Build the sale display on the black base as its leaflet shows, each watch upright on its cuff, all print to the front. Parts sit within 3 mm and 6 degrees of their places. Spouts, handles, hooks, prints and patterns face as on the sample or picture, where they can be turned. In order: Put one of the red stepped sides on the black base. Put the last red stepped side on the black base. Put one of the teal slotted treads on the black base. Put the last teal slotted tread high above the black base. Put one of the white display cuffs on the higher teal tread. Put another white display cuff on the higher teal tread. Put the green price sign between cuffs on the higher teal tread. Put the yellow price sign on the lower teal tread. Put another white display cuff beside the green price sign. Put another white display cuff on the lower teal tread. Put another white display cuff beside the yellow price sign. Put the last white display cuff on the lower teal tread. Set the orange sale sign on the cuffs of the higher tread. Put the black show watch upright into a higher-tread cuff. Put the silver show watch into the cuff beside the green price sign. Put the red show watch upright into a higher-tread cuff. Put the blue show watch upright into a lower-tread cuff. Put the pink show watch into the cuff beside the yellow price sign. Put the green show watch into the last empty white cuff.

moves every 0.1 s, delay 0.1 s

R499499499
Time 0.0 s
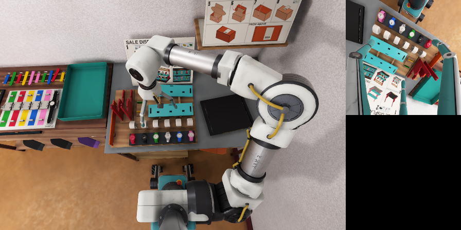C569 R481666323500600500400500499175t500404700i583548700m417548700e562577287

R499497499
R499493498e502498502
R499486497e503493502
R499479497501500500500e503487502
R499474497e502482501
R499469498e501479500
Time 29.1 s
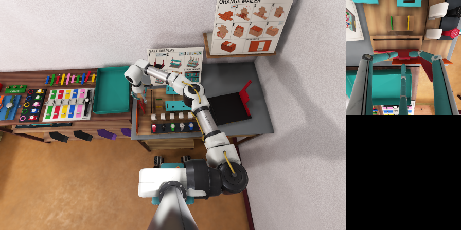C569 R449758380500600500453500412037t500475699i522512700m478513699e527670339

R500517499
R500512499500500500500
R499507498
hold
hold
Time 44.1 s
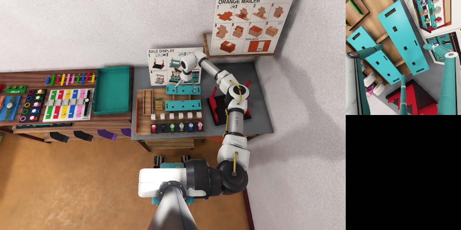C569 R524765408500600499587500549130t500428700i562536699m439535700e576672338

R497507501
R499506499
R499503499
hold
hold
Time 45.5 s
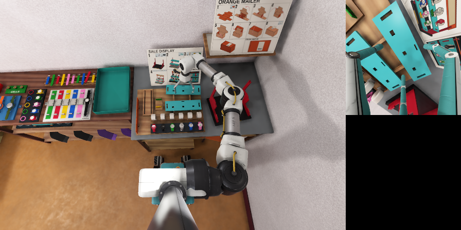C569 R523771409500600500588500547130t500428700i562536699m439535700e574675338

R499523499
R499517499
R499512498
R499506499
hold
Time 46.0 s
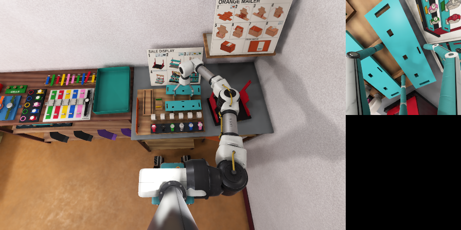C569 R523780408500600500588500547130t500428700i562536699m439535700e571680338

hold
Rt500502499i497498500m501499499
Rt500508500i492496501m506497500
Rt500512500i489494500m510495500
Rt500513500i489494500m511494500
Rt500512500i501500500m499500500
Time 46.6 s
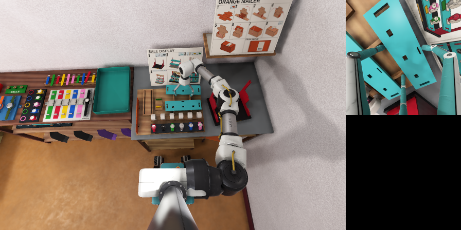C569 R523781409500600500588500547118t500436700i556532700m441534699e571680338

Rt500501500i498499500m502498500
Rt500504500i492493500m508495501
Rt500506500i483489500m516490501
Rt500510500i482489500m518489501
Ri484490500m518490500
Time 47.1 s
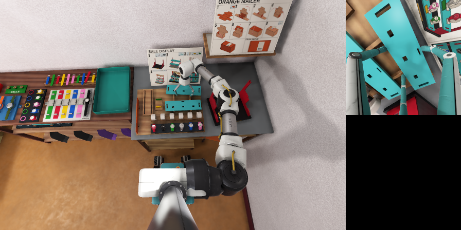C569 R523781409500600500588500548111t500442699i553531700m443533700e570680338

Rm517492500
hold
Ri485489500m517492500
hold
R497498499
R497495499m518493500
R497491499
R497484499
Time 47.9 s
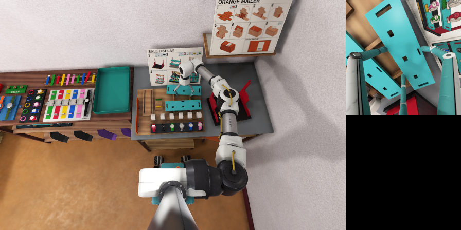C569 R523780408500600500588500548108t500443699i554532700m447531700e571680338

R498479498500501500500i485489500m513496500
R500475496500506500500m509500500
R500473494500511500500
R501469492500517500500
R503465490500521500500
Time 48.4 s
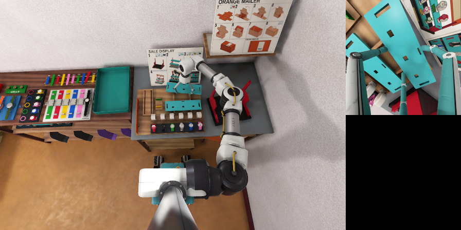C569 R523772407500600500591500540106t500443699i555531700m449530700e574676338

R505463487500524500500e521479498
R507463486500526500500m510501500
R509463485500526500500
R511464484500526500500
R514464483500526500500t500508500m509493500
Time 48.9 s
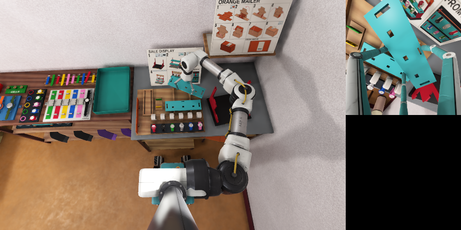C569 R526757402500600500600500505106t500444700i555532700m450531700e583668337

R516464482500527500500
R518465481499527500500
R521466480499526500500i483489500m508499500
R524467479499526500500
R528467478500526500500i484488499m508501499
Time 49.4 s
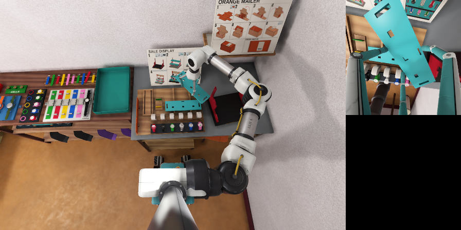C569 R535741394499600500593501462104t500444700i554532700m451527700e598659331

R531469477500526500500
R534470476500526499500
R538473475499526499500
R541475475499526500500i485487499m508501500
R545479475499527500500
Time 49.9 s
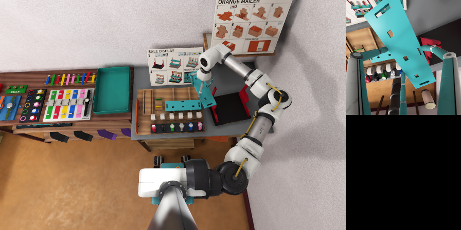C569 R551730384499600500571501430104t500444700i555532700m451528700e613654320

R548483475499527500500
R549487475499526499500i482491499m507496500e535494464
R550491476499526499500e532494461
R550496478499526499500
R550500479500526500500i485489500m509498500
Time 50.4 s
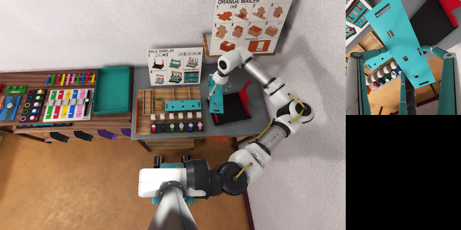C569 R570725375499600500542500409104t500444700i554533699m450526700e625651308

R547504482500526500500
R546508483500526500500
R542512485499526499500
R540515487499526499500i485488500m510500500
R537519489499526499500
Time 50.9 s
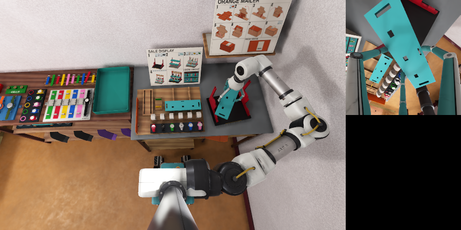C569 R592729368499600500500500400104t500444700i554532699m451526700e636653291

R534522490500526499500
R531524492500526499500
R528527493500526499500
R525530494500526500500
R523535495500526500500
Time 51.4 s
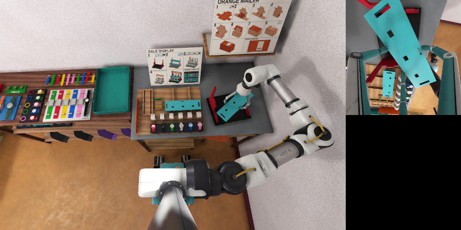C569 R605741365500600499461499408104t500444700i555532699m452527700e639656283

R520540496500526500500
R517546497500525499500i483490500m507497500
R512548498500522499500e498511503
R508547499501517499500e496511508
R504542499501511500500e496510508
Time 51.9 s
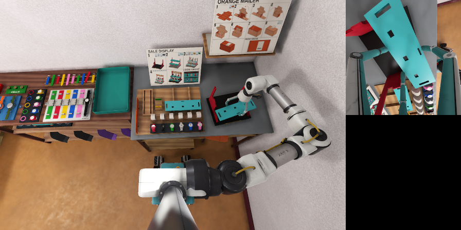C569 R612759364500600499433499425103t500444700i554532700m451526700e639660283

R501534499
R500524498500502500500i485489500m509499500
R499515499
hold
R498502499
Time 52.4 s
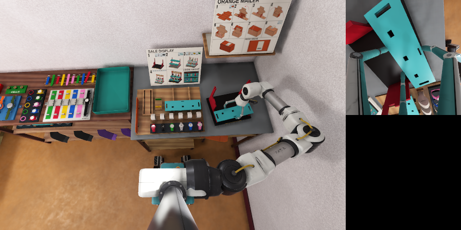C569 R613772364500600499428499430103t500444700i555532700m451526700e638664285

hold
hold
R499497499i485488500m509500500
hold
hold
hold
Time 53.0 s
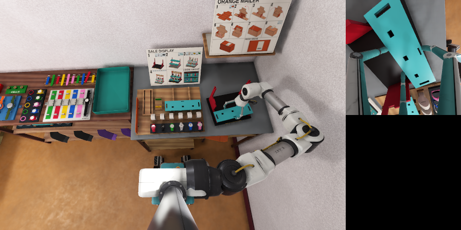C569 R613773364500600500428499430104t500444700i555532700m452527700e637664286

R499496499500501501500
R500494499501502502500
R500495500501503502500
R500497500501503502500
R499498500500502502500
hold
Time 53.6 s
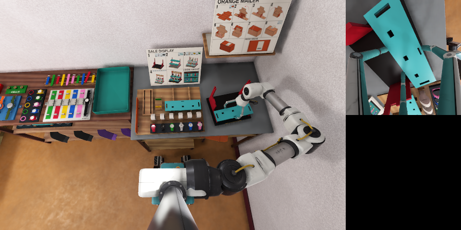C569 R613772365497600501426499432104t500444700i555532700m452527700e638664285

hold
hold
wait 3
R499500498
R498502498
R498503498
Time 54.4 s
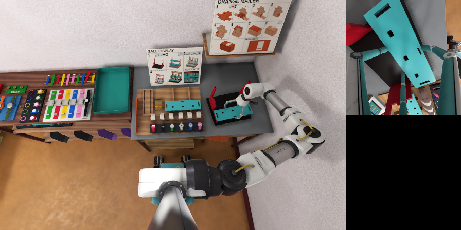C569 R613772365496600501426497433104t500444700i555532700m452527700e638664285

R498504499
R499504499
R499505499
R499505499
R499505499
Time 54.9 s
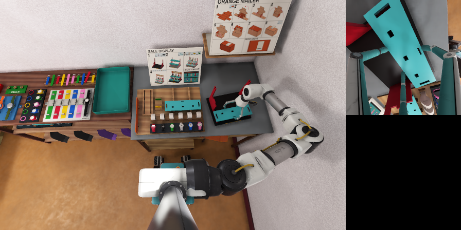C569 R613775365496600501426497433104t500444700i555532700m452527700e638665285

hold
R499500499
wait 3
R499499498t500504500i492494500m504500500
Rt500499500i500500501m500500501
Ri501500500m499501500
Rt500498500i501501500m499501500
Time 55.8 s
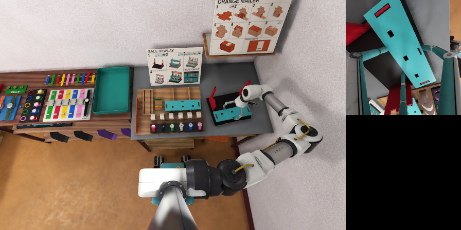C569 R613777365496600501426498433106t500443700i557533700m451527701e637666286

R499499499t500498500i501501500m498502500
Rt500497500i502501500m498502500
Rt500490500i506503500m492506500
Rt500492500i504502500m493505499
Ri501501500
Ri498499500
Ri497498500
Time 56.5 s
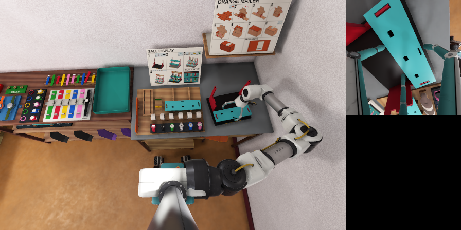C569 R613777365496600500426497433123t500433700i561535700m442533700e637666286

Ri497498500
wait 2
R499492499
R499486499
R499480499
R497476498t500497500i502502500m497502500
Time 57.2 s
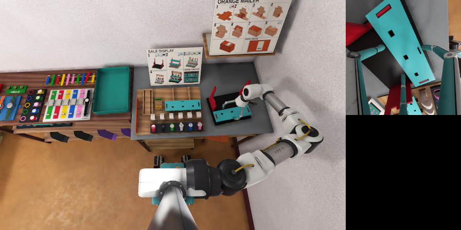C569 R613773365496600501426497433121t500433700i558534700m442533700e638665285

R491470496t500495500i504502500m496503500
R483463494500501500500
R469454491500502499500
R455450487500503499500
R439455487500504499500
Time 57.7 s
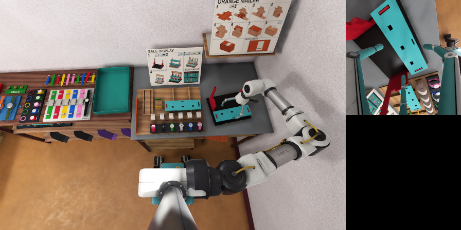C569 R604758362497600501425498434130t500428700i562535700m438536700e639660282

R428465488499505499500e492492520
R420479493499506499500e485496534
R416491499499506499500e477500546
R416502506499505499500e470506553
R417510512499504499500e462510558
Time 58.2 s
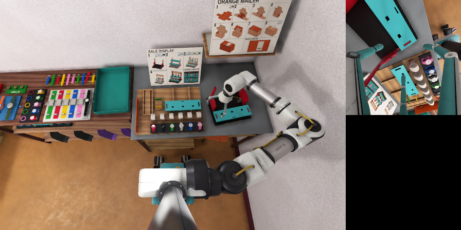C569 R572749361499600501419499441130t500428700i562535700m438536700e632659297

R419516519499504499500e456511559
R421520524500504500500
R423522529500503500500
R427523532500502500500
R434522533501502500500
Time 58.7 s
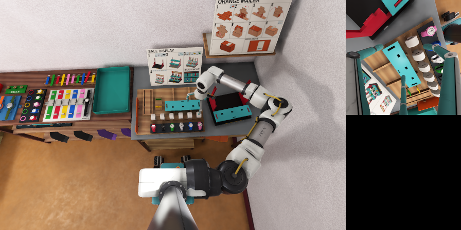C569 R542757370500600499417500445130t500428700i562535700m438536700e615663318

R443521531
R458517525
R471514518
R484511511
R493510504
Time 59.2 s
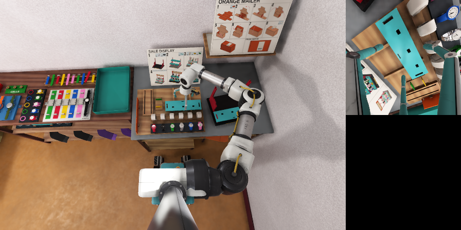C569 R522766382500600500416500446130t500428700i562535700m438536700e593671332

R498507500
hold
hold
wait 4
R499502500
R499507500
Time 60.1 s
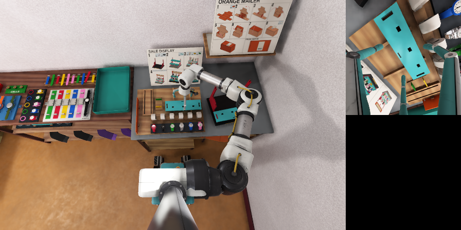C569 R522768382500600500416500446130t500428700i562535700m438536700e592672332

R499516500
R499522499499501499500
R499524499
R499522499
R500517499
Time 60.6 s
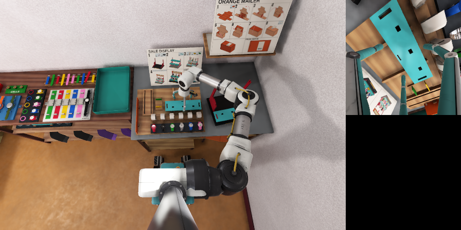C569 R522776382501600499415500447130t500428700i562535700m438536700e589676333

R500512499
R499507499
hold
R499500499
Rt500502500i498499500m502498500
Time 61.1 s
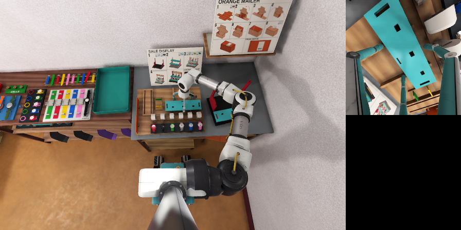C569 R522780383500600499415500447129t500428700i562535700m439536699e589678333

Rt500508500i493497500m507496500
Rt500512500i490495500m510494500
Rt500512500i490495500m511493500
Rt500512500i501500500m511494500
Rt500512500m500501500
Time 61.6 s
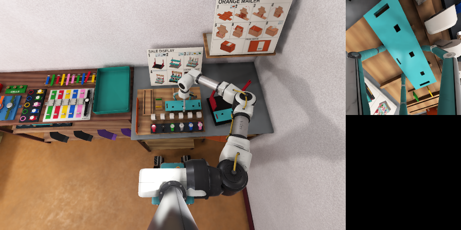C569 R522780383501600499415500447111t500438699i555532700m447530699e589678332

Rt500512500m498502500
Rt500512500
Rt500512500i500499500
Rt500512500i500499500
Rt500501499i498497500m502498500
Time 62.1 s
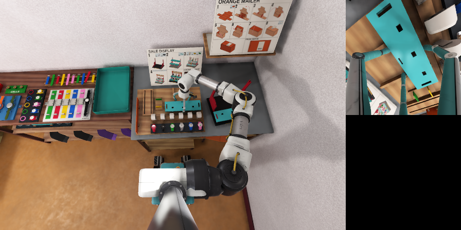C569 R522780382501600499415500447106t500453700i560537699m448531699e589678332

Rt500503499i491493501m508495500
Rt500507499i485489501m514492500
Rt500511499i483488501m514492500
Rt500510499
Rt500514498i481486500m508497499
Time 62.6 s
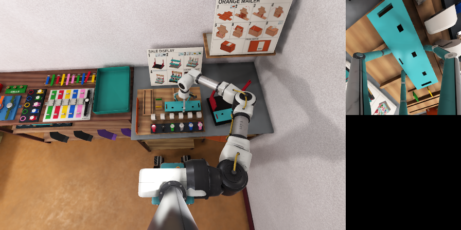C569 R522780382501600499415500447094t500455699i559536699m459523699e589678332

Rm506498499
Ri482486500m506499499
hold
Rt500512499i483484500
R499497499
R499493499i483483500m506500500
R499487498
R499479498501498500500e506489500
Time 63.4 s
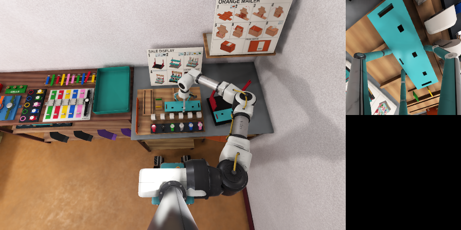C569 R522779382501600499415500447092t500456699i559537699m461522699e589678332

R500473496500496500500i481486500m506497499e508484500
R502464492500491500500
R504456488499486500500
R508448485500480500500
R511444482500475500500
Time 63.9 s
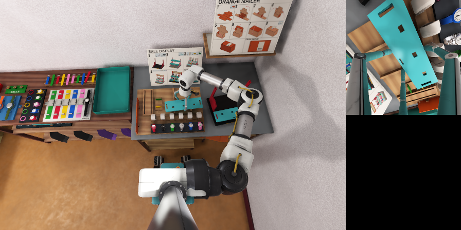C569 R523766380500600500422500437091t500457699i558538699m461521699e593671332

R513445481500472500500
R514449481499471500500
R515454482499471500500i482483500m506500499
R517458483499471500500
R518462483499471500500
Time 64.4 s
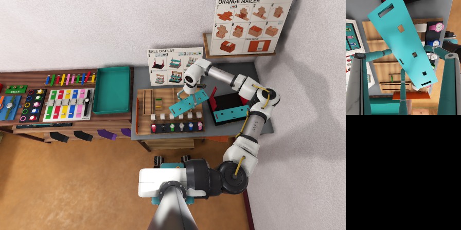C569 R530743372500600500459500409091t500457699i559538699m462521699e606659326

R518465484499471500500
R519469485500471499500
R520472486500471499500e520486484
R520474486500471499500e520487483
R521476486499470500500e521491482
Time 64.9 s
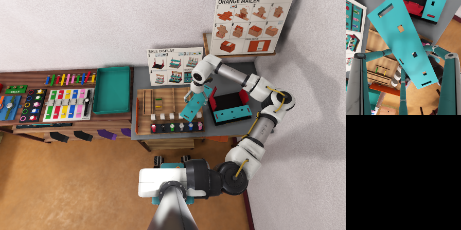C569 R538731366500600500497500400091t500457699i559538699m462521699e613654321

R521479487499470500500i483483501m506501500e520494481
R523482488499471500500e520494480
R523484490500471500500i481486501m505498500
R523485490500471499500
R524487490500471499500
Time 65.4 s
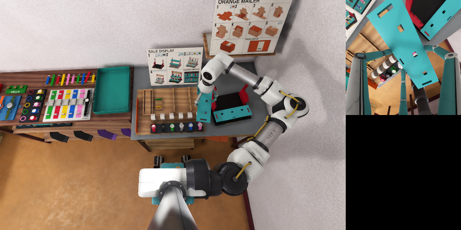C569 R547724362499600500540500408091t500457699i559538699m462521699e621650313

R525489491500471499500
R525491492500470500500
R526493493500470500500i482484500m506499499
R527495494500471499500
R528497494500471499500
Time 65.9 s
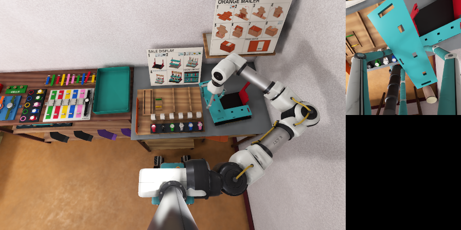C569 R560720358500600500578500438091t500457699i558538699m462520699e629650303

R528499495500471499500
R528501496500470500500
R529503497500470500500
R530505499500471500500
R531507500500471499500i483483500m506500499
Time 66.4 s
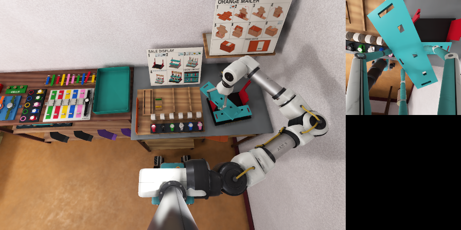C569 R573721357499600500597501477091t500457699i558538699m462520699e635651294

R532509501500471499500e511502479
R533512503500470499500e511503480
R534515505501470500500i481485500m505498499e510503481
R535518507501470500500
R537520510501471500500
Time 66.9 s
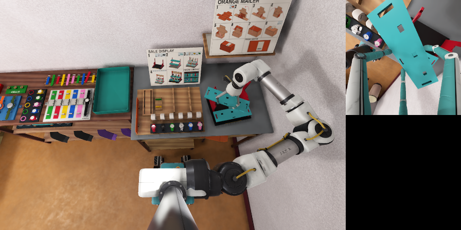C569 R588728359499600500598501521090t500457699i559538699m462520699e638653286

R538525514501471499500
R539531518500471499500
R539538525501472499500
R536543530501475499500
R527543531501482499500
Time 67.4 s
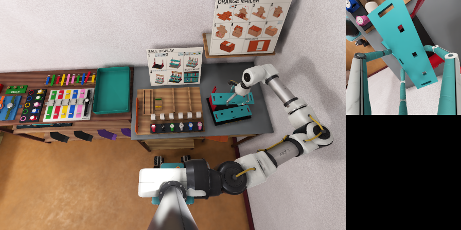C569 R603741367499600500583501556090t500457699i558538699m462520699e638656286

R516539528501488499500m505500500
R506530521
R501520513
R498509506
R498502502501500500500
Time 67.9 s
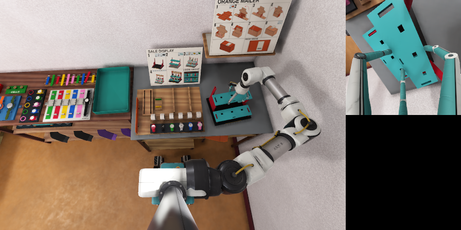C569 R609756377500600500574500567090t500457699i558538699m462520699e634661293

hold
Ri482483500m506500499
hold
hold
hold
R498499498500500499500i481485500m505499499
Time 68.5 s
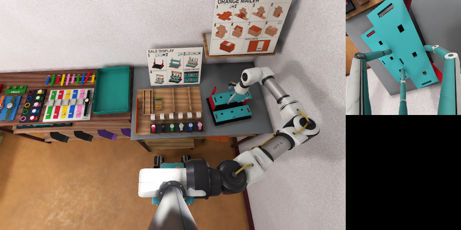C569 R609756378500600500574500567090t500457699i559538699m463520699e634661294

R498501498500500498500
R497502498
R498503498500500498500e498499504
R498504498
R499504498
